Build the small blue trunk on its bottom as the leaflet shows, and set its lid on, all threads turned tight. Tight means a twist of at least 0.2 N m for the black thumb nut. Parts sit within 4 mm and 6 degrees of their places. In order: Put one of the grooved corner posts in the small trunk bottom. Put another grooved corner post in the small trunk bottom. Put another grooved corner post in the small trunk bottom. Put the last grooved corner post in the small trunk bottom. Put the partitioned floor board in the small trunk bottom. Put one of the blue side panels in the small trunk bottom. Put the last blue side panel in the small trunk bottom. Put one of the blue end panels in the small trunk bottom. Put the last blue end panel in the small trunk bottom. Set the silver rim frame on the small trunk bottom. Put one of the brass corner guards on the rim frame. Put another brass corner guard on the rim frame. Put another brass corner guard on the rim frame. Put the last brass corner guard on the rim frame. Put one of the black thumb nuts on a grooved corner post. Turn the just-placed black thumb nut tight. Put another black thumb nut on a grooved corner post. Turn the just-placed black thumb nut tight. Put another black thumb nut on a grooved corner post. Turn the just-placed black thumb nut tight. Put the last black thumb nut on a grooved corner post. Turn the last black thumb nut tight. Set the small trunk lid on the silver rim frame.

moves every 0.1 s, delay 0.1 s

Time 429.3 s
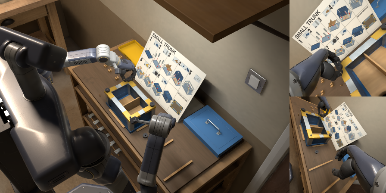C550 R520752413500600500525500597034t515522624i523571626m507572625r490540566l479539559e503756335 L481772510499600500405499470016t516468624i524436626m506436625r490460564l479461558e379730499

L499499500500544499500i498517494r500500497l501499497
L500499500500544499500r500500497
L500499499499544499500r500500497l500500498
L500498498499539499500t501475490i497516494r500500497l500500498
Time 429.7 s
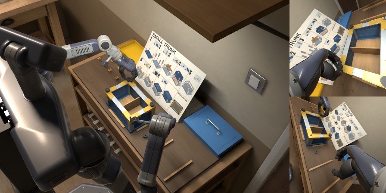C550 R520752413500600500525500597034t515522624i523571626m507572625r490540566l479539559e503756335 L481772511500600500406500535015t516468624i525436626m505438624r490460561l479461555e384726502

L500498498500532499500t500478492i497515495m501507497l500500498e525492509
L499498497500520500500t500479492r500499497l500499498
L499498497500508500500t500477491i497517494l500499498
Lt500475490i497518494m500507497
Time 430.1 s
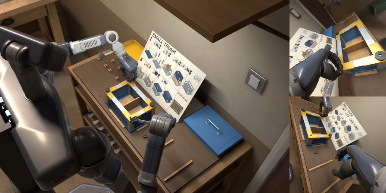C550 R520752413500600500525500597034t515522624i523571626m507572625r490540566l479539559e503756335 L482772511501600500421501562015t517468624i524436626m506440624r490460558l479460553e390724504

Lr499499499l500499499
Lt499477491i498516494m500506497
L498498497500494501500t499489497i500508498m500503499r500499500
L498497497500484501500t500501500i501500500m500499500r501501500l500501500
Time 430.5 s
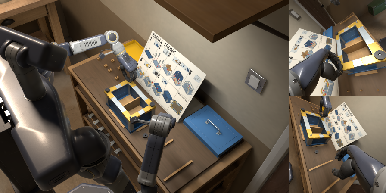C550 R520752413500600500525500597034t515522624i523571626m507572625r490540566l479539559e503756335 L481772511500600500420501560015t516468624i523436626m506439624r490459557l478459551e390724504

L498497496500472500500t500502500i500498500m500499500
L498498497501462500500t501503500i499497500m500498500e473502493
L498498497501457500500t502503500i499496500m500497500
L499499498500456500500t500507500i500494500m500494500r499500503l500500503e486513489
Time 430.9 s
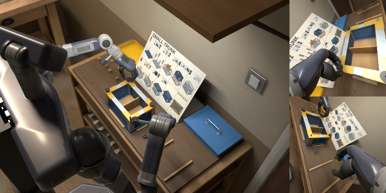C550 R520752413500600500525500597034t515522624i523571626m507572625r490540566l479539559e503756335 L481771510499600500401499512023t517471624i523433626m506434625r491460557l478460551e379725501

L500500499500456499500m500494499r499501504l501501503
L500499499501457499500m500494499r499499505l501501506
L501498499501457499500t499502500m500498500r500500505
L501498499501455499500i501500499r500500504
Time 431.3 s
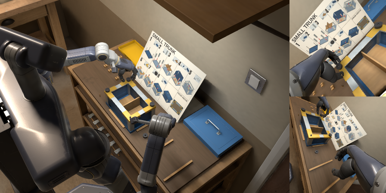C550 R520752413500600500525500597034t515522624i523571626m507572625r490540566l479539559e503756335 L481772510500600500414500449034t516477624i523428626m506427625r490460562l479461557e380733497

L501498499501458500500t499495500i501507499m500503500r500500504l500500503
L501499499501466500500t499495500m500504500
L500500499501477499500i500505500m500504500
Lt500497500i500504500m500504500
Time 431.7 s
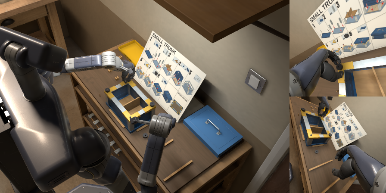C550 R520752413500600500525500597034t515522624i523571626m507572625r490540566l479539559e503756335 L481772510500600500448500415026t515474624i524434625m506431625r490460566l479461560e389739496

L500499499500503500500t500497500i500504500m500504500
L499499499500514500500t500497500i500505500m500504500e490493503
L499499500500525500500t500496500i499499500m500504500
L498499499500536500500t500496500m500504500
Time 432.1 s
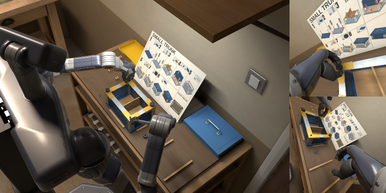C550 R520752413500600500525500597034t515522624i523571626m507572625r490540566l479539559e503756335 L481772510500600500434500425019t515470624i524436626m506436625r490460566l479461560e386737496

L498499499500543500500t500500499i499503499m500499500e474481505
L499500499500545500500t501491497i499510498m500504498r500500498l500500499
L500500499500545499500t501481493i498515496m500509496r500500497l501500497
L499499500499543499500t502474490i498517494m500513494
